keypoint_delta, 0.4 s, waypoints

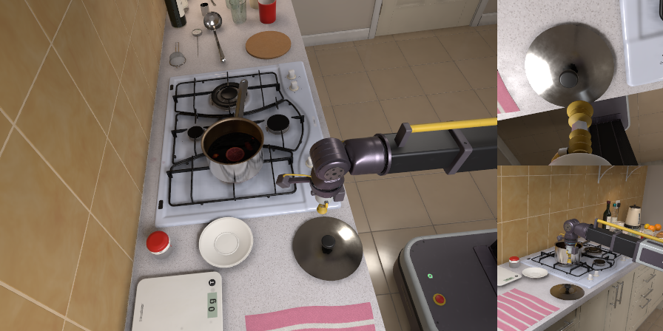R 108 748 434, 0 100 0, -7 0 100, 40. Camera 1810, -7 79 61, 100 9 0

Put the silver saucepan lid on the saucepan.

R522568476500500498500501498
